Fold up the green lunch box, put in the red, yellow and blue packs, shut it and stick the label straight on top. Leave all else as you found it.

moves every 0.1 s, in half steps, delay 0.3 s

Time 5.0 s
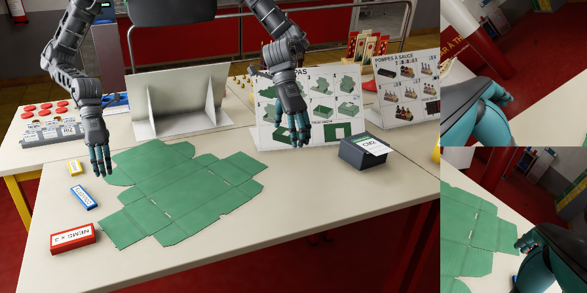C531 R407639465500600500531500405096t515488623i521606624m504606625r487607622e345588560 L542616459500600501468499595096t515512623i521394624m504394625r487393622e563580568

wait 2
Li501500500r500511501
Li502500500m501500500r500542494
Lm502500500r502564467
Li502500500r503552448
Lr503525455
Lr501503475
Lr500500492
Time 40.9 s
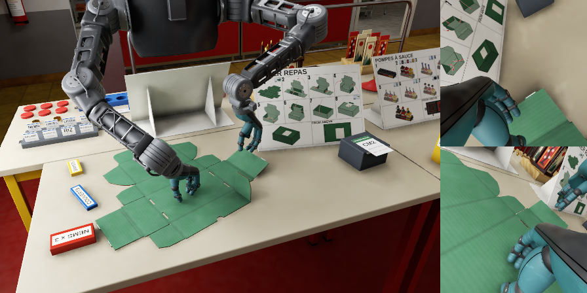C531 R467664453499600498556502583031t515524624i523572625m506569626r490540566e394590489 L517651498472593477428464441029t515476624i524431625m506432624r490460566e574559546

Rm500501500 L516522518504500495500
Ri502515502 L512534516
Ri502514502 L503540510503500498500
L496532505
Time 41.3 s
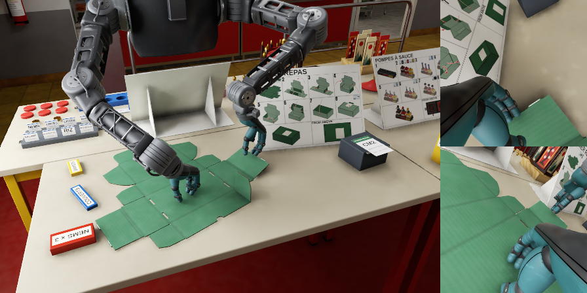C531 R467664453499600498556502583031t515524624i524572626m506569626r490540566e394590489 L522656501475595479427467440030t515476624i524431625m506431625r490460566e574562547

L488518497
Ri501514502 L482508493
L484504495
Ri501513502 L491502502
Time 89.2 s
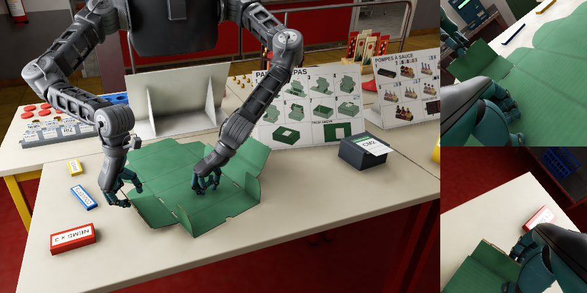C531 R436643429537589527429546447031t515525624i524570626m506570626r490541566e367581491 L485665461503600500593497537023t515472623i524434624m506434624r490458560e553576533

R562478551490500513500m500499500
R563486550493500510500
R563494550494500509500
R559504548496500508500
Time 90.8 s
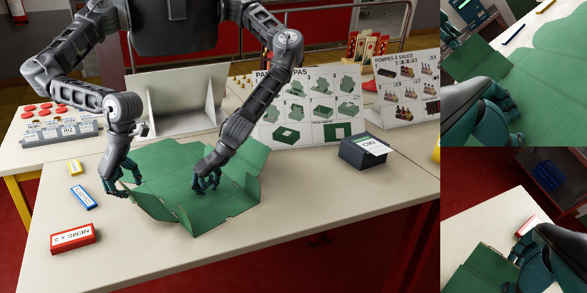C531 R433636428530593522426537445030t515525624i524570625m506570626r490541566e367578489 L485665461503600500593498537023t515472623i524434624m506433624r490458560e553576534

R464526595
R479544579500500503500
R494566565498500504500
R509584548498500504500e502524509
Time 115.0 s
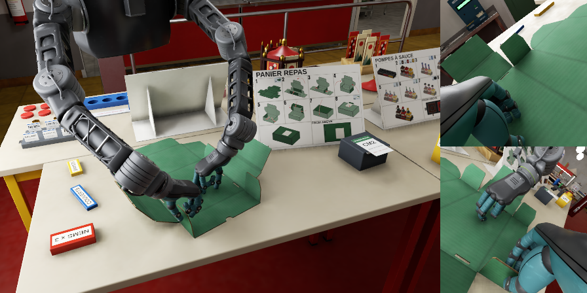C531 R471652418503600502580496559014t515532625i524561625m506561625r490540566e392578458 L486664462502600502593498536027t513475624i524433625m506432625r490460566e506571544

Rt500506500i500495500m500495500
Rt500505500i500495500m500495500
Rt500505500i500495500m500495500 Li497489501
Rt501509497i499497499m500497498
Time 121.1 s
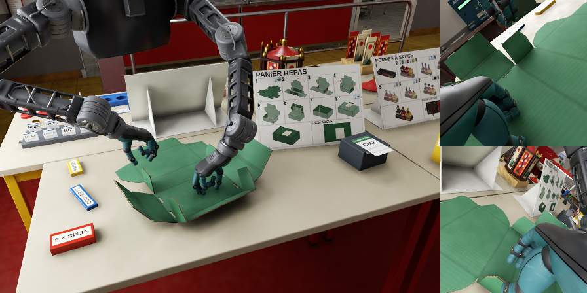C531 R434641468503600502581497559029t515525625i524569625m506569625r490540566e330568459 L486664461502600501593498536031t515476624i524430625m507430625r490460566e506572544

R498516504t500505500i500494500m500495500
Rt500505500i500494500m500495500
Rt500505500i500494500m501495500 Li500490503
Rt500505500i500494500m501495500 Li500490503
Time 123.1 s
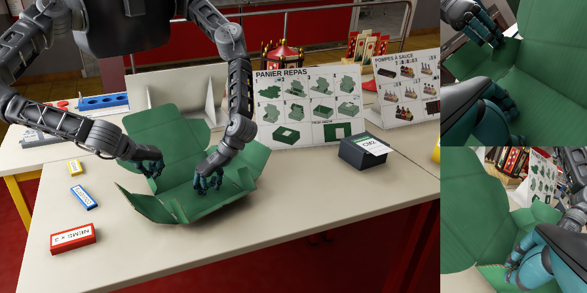C531 R442647456498599515582493557000t517541624i523553626m504553625r490541558e344575456 L486664461502600501593498537030t515475624i523430625m506431625r490460566e505572544

R515536473503500500500t500532483r500501499
R507532487 Li502493502m500498501
R500524497
R496518505498498501500
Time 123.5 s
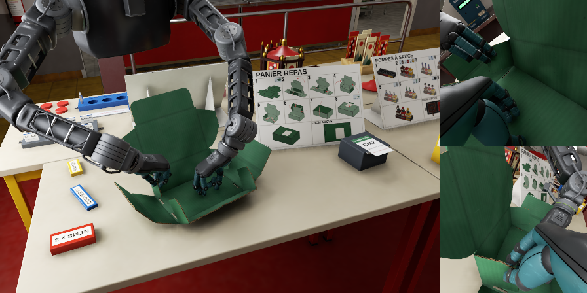C531 R448649448496598522582491556000t518541624i526552626m504553625r490542556e354579455 L486664461502600501593498537030t515475624i524430625m506431625r490460566e505572544

Rt498532483 Li502494502
Li502494503
hold
Lm499498501
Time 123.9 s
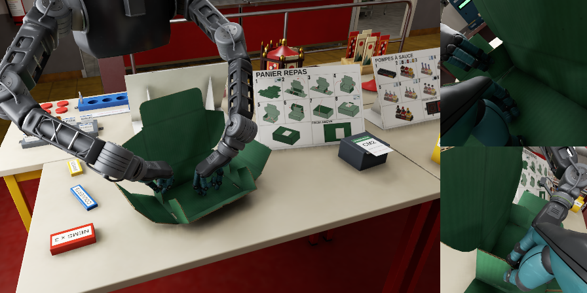C531 R450652445495597523582491556000t518541624i526553626m505552625r490543556e358581455 L486664461502600501593498537030t515475624i524430625m506431625r490460566e505572544

R494516505 Li502494502
R497518502 Lm500501500
R498520501
R500520500 Lm501501499
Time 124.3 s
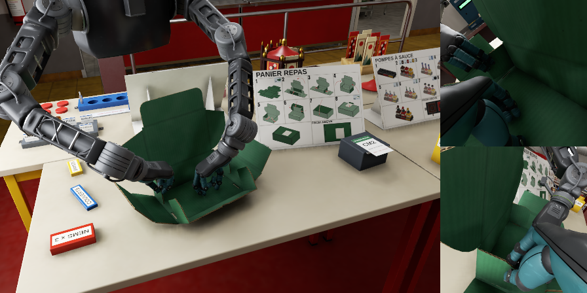C531 R450652445495597523582491556000t518541624i526553626m505553625r490543556e358581455 L486664461502600501593498537030t515475624i524430626m506430626r490460566e505572544

R500518500 L499516518i501494501
R502518499t497532483i493480490 L499476516
R500516500 L504442509502500496500
L521414491499496498500i500501499
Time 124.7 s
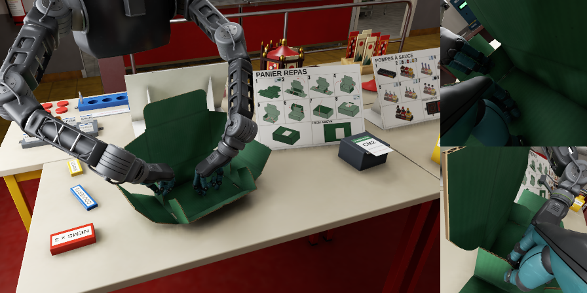C531 R451653444495597523582491556000t517541624i526553626m505553625r490543556e360581456 L486664461502600501593498537029t515475624i524431626m506431626r490460566e505572544

L545422486498490501500i499505498
L565440486500484503500
L580454487498480504500i499503499
L584460489498478507500
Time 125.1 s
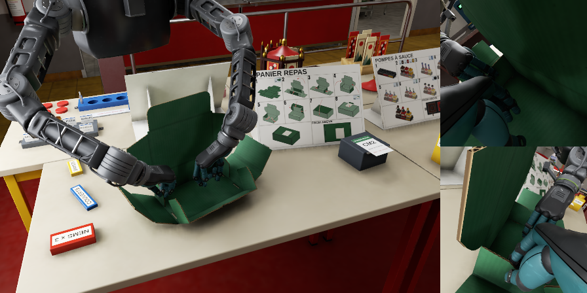C531 R452654444495597523582491557000t516541624i523553626m505553625r490543556e362582456 L488654462504600502592496538032t515475624i525425627m507431625r490460566e512563545

L583464500496478508500
L577468515496478508500
R498510501 L556478520496484505500
L528490514
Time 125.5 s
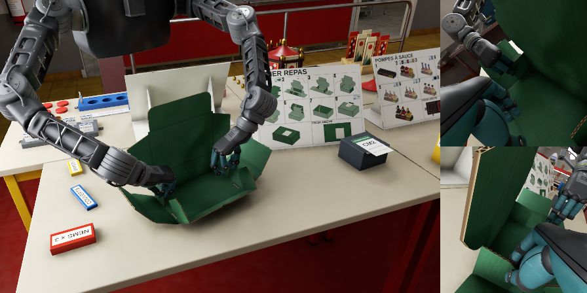C531 R452654444495597523582491557000t515541624i523553626m505553625r490543556e362582456 L502644459501600501587499549030t515475624i524430625m507431625r490460566e517559548

hold
Rt498531484
hold
hold
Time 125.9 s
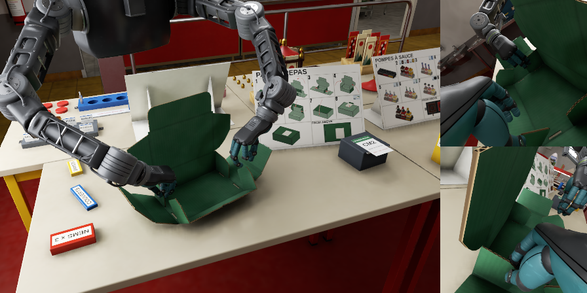C531 R452655444495597523582491557000t515541624i523553626m505553625r490543556e362582456 L514639462497600498581504559030t515475624i524430625m507431625r490460566e523557554

hold
L500522500500498500500t500496500i500505500m500504500
L500542500
L498554501t500496500i500505500m500504500
L498548501t500496500i500505500m500505500
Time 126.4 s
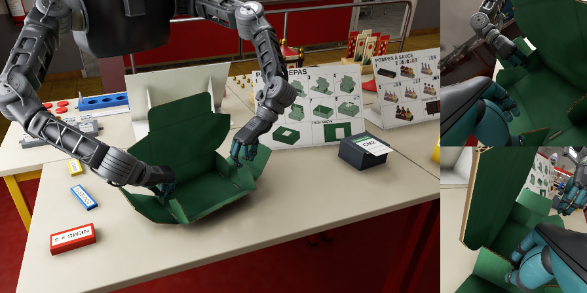C531 R452654444495597523582491557000t515541624i523553626m505553625r490543556e362582456 L514639461497600498581504559030t515475624i524430625m507431625r490460566e523557554

L498532501t500496500i500505500
Lt500496500i500505500m500505500
Lt500496500i500505500m500505500
Lt500496500i500505500m500505500
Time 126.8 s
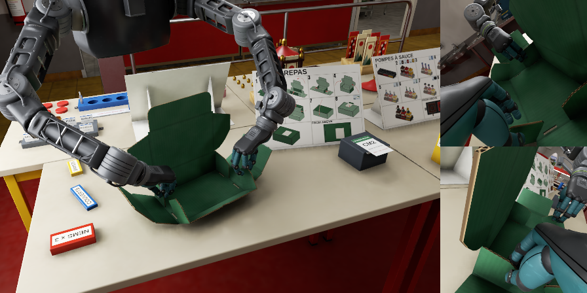C531 R452654444495597523582491557000t515541624i523553626m505553625r490543556e362582456 L513648461497600498581504559020t515471624i524436625m507436625r490460566e520563553

Rt497531484 Lt500496500i500505500m500505500
Lt499496500i500506500m500505500
Lt499496500i500506500m500505500
L500502503t500496500m500505500
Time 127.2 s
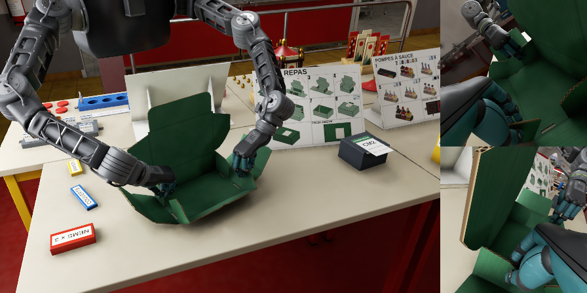C531 R452655444495597523582491557000t515541624i523553626m505553625r490543556e362582456 L513649461497600498581504559009t516466624i524442626m507442625r490460566e519564552

L489506516t500499499i500502499m500501499
L480512530t502486495i498507497m499505497r500499498
L472518539t504473488i496512494m499510494r500500497
L473520538t505466483i495516492m498514492
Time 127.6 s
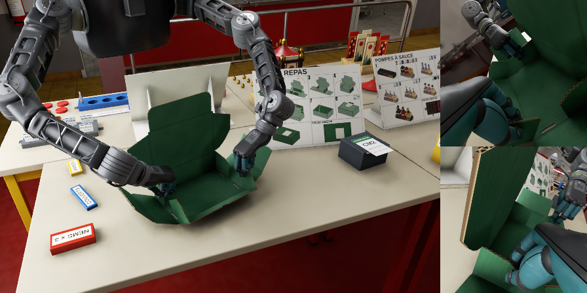C531 R452654444495597523582491557000t515541624i523553626m505553625r490543556e362582456 L513649462497600498580504559001t515463625i524448626m507447626r490460566e519564553

L474528535r500500497
L477532533i496517492r500500497
L479530526i493515493r500500497
L488524517r500500497
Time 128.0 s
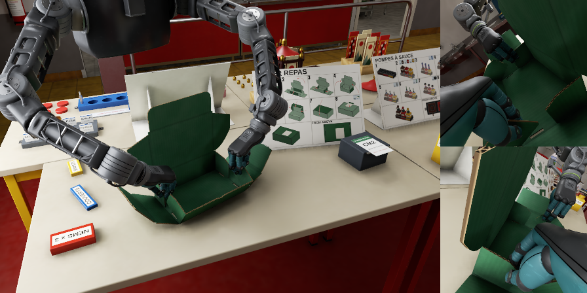C531 R452654444495597523582491557000t515541624i523553626m505553625r490543556e362582456 L509651467497600498580503559000t515461624i523449625m508448624r490460564e525562558

L493518510
Lt506468483i494516492r500499497
hold
Rt496531484
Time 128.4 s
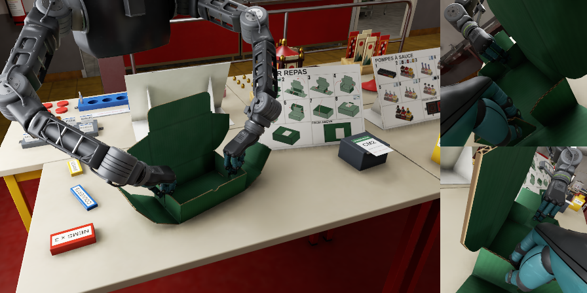C531 R452654444495597523582491557000t515541624i523552626m505553625r490543556e362582456 L506655472497600497580504559000t515461624i525450625m508449623r490460560e527562561

Li497517491r500499498
R497510500504498505500 L498512504
R499510498513494510500 L496516505
R502512496519492515500 L495516506t507468483i497517492r500498499
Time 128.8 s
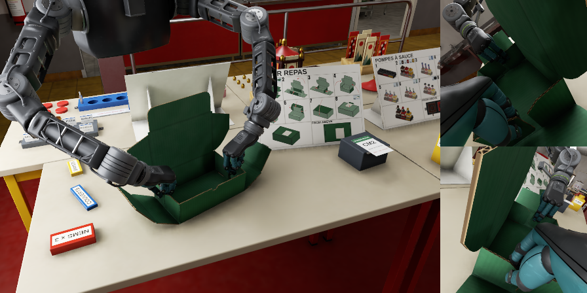C531 R452655444495597523582491557000t515541624i523552626m505553625r490543556e362582456 L506656472497600498580504559000t514461624i521449625m508449623r490459557e527562561

R504512495522490519500 L496514505
R502510496517492515500
R502508499509496508500
hold
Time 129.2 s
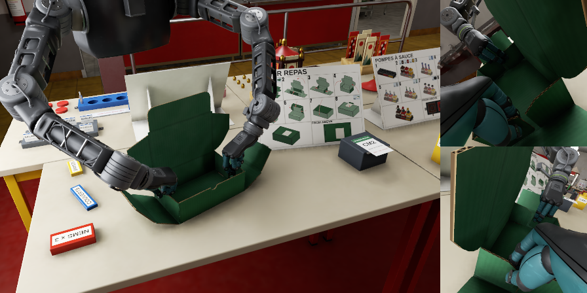C531 R452655443489595530581491558000t514541624i523553626m505553625r490543556e369583456 L505657472497600498580504559000t514460623i522449625m508449623r490458556e527563562

hold
hold
Ri495479490r500499506
hold
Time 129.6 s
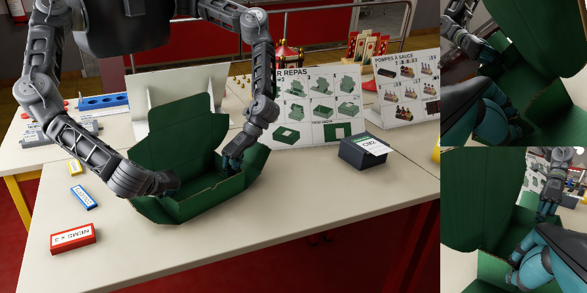C531 R452655443482591537579491560000t514541624i523553626m505552625r490543555e377583457 L505657473497600498581504559000t515460623i522449626m508449623r490456555e527563562

Rr500499506
Ri495483492r500500507
Rr500500507
Rr500500507
Ri493482491r499501507
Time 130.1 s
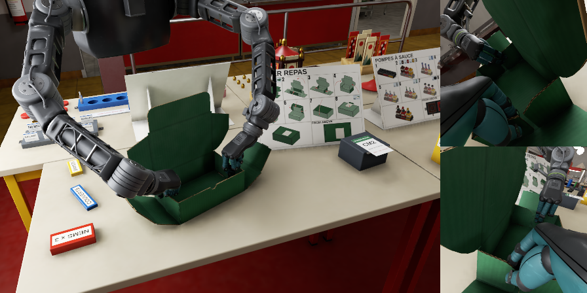C531 R453654443482591537579491560000t514540624i524552626m505552625r490542560e377583457 L505657473497600498581504559000t515460623i522449626m508449623r490456555e527563562

R494512502
hold
hold
hold
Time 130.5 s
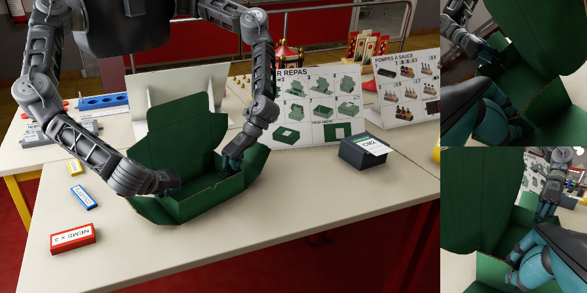C531 R453654443483592536579491560000t514540624i526552626m505552625r490541564e377583457 L505657473497600498581504559000t515460623i522449626m508449623r490456555e527563562

Lt503483493i499509496m498507497
L500502500t500501500i500501500m500501500
Lt500502500i500498500m500498500
Lt500504500i500496500m501496500
Lt500509500i499487500m501489500r500501503
L500492500t501524500i500476500m500476501r500503506
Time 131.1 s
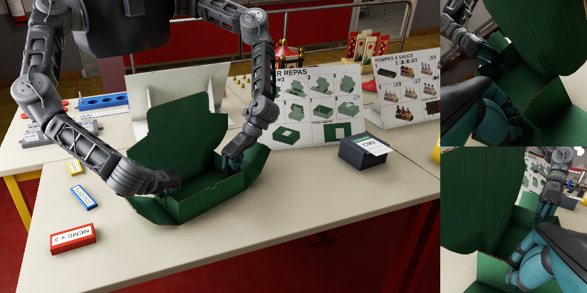C531 R453654443483592536579491560000t514541624i523552626m505552625r489542566e376583457 L505657473497600498581504559000t515462624i522448626m509448624r490456555e527563561

L503454500500498500500t500524500i501476500m498479501r500503507e514458505
L505414504498494501500t500517500i501482499m499482501r500502507
L510390513497494502500i501491499m498491500
L507400522496496505500m499495501r500500503
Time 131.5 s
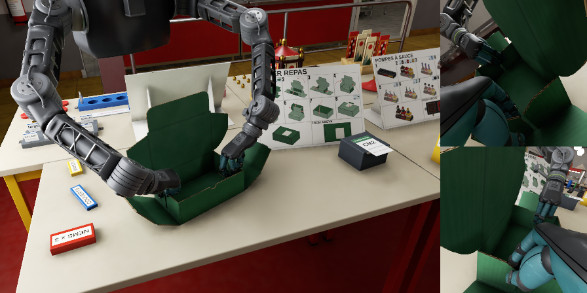C531 R453654443483592536579491560000t514541624i523552626m505552625r489542566e376583457 L504657473497600498580504559031t515477624i522431626m509431624r490459559e527563561

L503434518
L499474508500500503500r500500501
L498498501m499500500
L500502500
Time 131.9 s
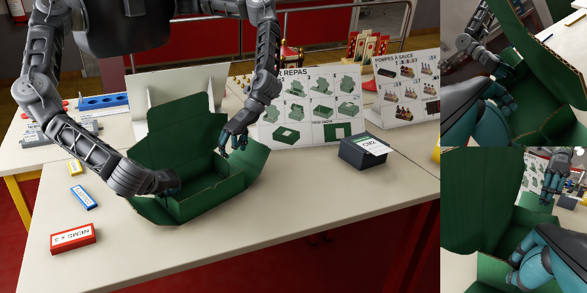C531 R453654443483592536579491560000t514541624i522552626m505552625r489542566e377583457 L506637475495600496578506562056t515489624i523418625m507418625r490460565e533549567

hold
hold
Rr501495499
Ri497485493m500487493
hold
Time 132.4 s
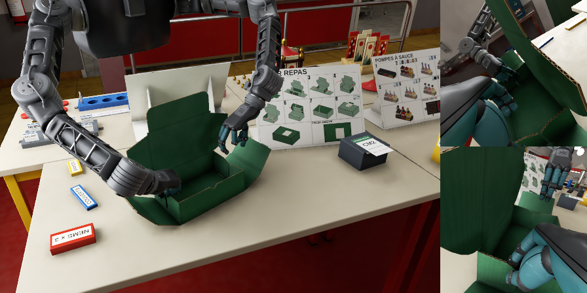C531 R453654443483592536579491560000t514541624i522552626m505552625r489542567e377583457 L506635476495600496578507562056t515489624i523418625m506418625r490460566e534547569

Rr500498500
Rm500486492r500498500
hold
hold
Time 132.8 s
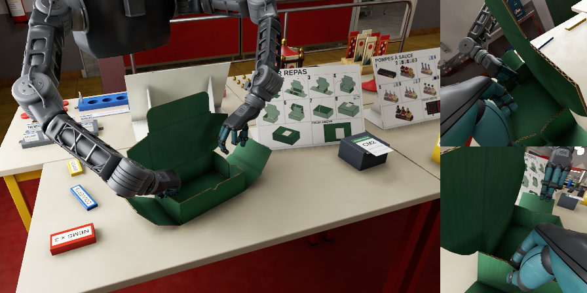C531 R453654443482591537579491560000t512541624i519553626m505553625r490537565e377583457 L506635476494600496578507562056t515489624i523418625m506418625r490460566e534547569

hold
hold
hold
R497510502
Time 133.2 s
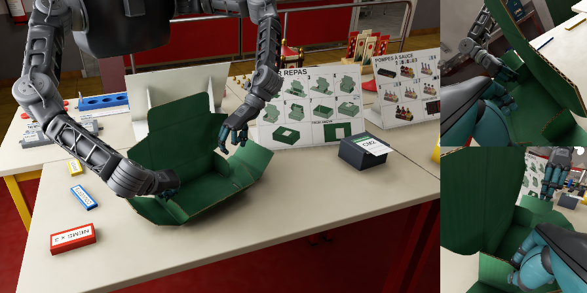C531 R452654443482591537579491560000t511542624i519553626m502553625r490536565e377583457 L506635476494600496578507562056t515489624i523418625m506418625r490460566e534547569

R497508502497500500500
hold
hold
hold
R500506503
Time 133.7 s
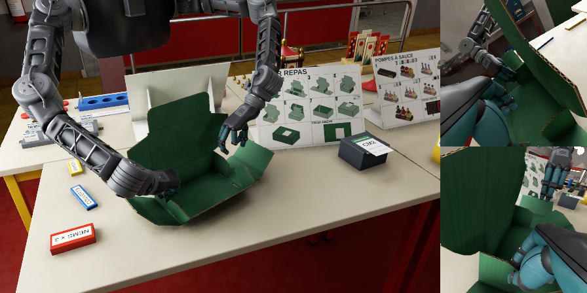C531 R452654443482591537579491560000t511542624i519553626m502553625r490536565e377583457 L506635476495600496578507562056t515489624i523418625m506418625r490460566e534547569

R498504501
R498504501
hold
hold
hold
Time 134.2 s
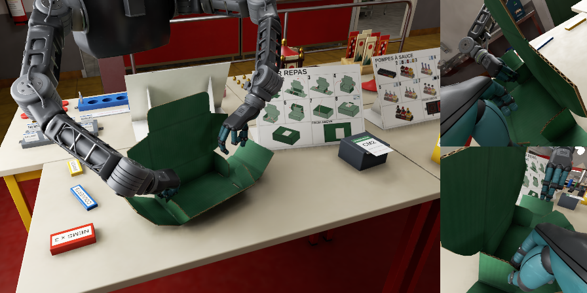C531 R452654443482591536579491560000t511542623i518553626m501553625r490536565e376583457 L506635476494600496578507562056t515489624i523418625m506418625r490460566e534547569

R498502501499500498500
R498500501
R498500501
hold
hold
